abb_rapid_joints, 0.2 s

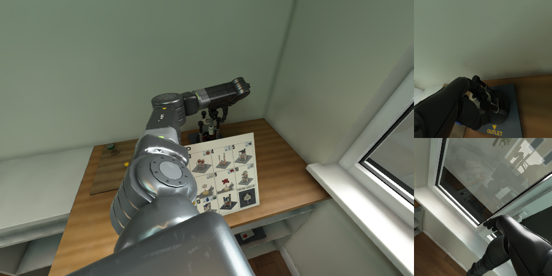R joints 108 49 -65 108 -99 103 -125, 442 -211 1308, 0 0 -100, 100 0 0, 96, tips 15 -12 123, 21 106 124, 4 106 125, -13 107 122, -28 104 102. L joints 56 73 -54 70 45 -100 105, 376 690 1008, 0 0 -100, 42 -91 0, 29, tips 15 -24 124, 24 -67 126, 6 -69 125, -10 -40 66, -21 -39 59. Torso joints 382. Base. Head 65 41. Camera 27 79 1483, 32 69 -65, 91 -42 0
T_ROB_R: MoveAbsJ [107.5,48.9,-65.4,107.6,-99.5,102.8,-125.1], vmax, fine, tool0;
T_ROB_R: g_MoveTo 96.0;
T_ROB_R: Set_thumb [15.0,-12.0,123.1];
T_ROB_R: Set_index [21.1,105.6,124.2];
T_ROB_R: Set_middle [4.0,106.3,125.3];
T_ROB_R: Set_ring [-12.5,106.7,121.6];
T_ROB_R: Set_little [-28.1,104.4,102.2];
T_ROB_L: MoveAbsJ [55.6,73.4,-54.0,69.6,44.9,-100.2,105.1], vmax, fine, tool0;
T_ROB_L: g_MoveTo 29.1;
T_ROB_L: Set_thumb [15.4,-23.9,124.3];
T_ROB_L: Set_index [24.1,-67.5,125.6];
T_ROB_L: Set_middle [6.0,-68.5,125.2];
T_ROB_L: Set_ring [-10.1,-40.1,66.1];
T_ROB_L: Set_little [-21.0,-39.3,59.5];
Set_torso [382.5];
Set_base [0.0,0.0,0.0];
Set_head [65.1,40.8];

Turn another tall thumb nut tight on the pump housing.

T_ROB_L: g_MoveTo 20.9;
T_ROB_L: Set_thumb [15.4,-27.2,124.3];
T_ROB_L: Set_index [24.1,-61.5,125.6];
T_ROB_L: Set_middle [6.0,-63.5,125.2];
T_ROB_L: Set_ring [-10.2,-40.0,66.0];
T_ROB_L: Set_little [-20.6,-39.4,59.6];
Set_base [-0.1,-0.2,0.0];
